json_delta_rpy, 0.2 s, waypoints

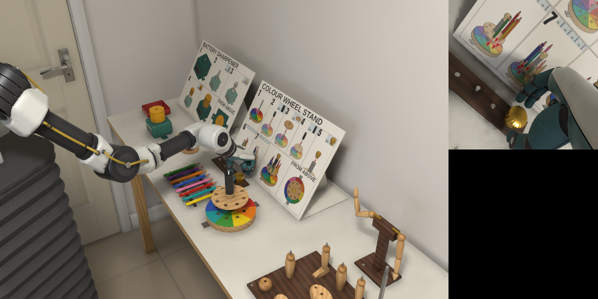R 575 -429 838, 0 0 -100, 94 -34 0, 40, tips 15 20 124, 24 75 125, 6 75 125, -10 40 66, -22 39 59. Base. Camera -479 -1055 1746, 70 45 -55, 52 -86 -5

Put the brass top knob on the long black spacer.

{"arm": {"position": {"x": -0.1, "y": 0.3, "z": -6.7}, "rotation": {"roll": 0.0, "pitch": 0.1, "yaw": -0.2}, "grip": 0.33, "thumb": {"thumb_x": 0.0, "thumb_y": 4.2, "thumb_z": 0.0}, "index": {"index_x": 0.0, "index_y": -5.2, "index_z": 0.0}, "middle": {"middle_x": 0.0, "middle_y": -5.6, "middle_z": -0.3}, "ring": {"ring_x": 0.0, "ring_y": 0.0, "ring_z": -1.0}, "little": {"little_x": 0.2, "little_y": 0.0, "little_z": -0.2}}, "base": {"forward": -0.1, "left": -0.1, "turn_left": 0.0}}
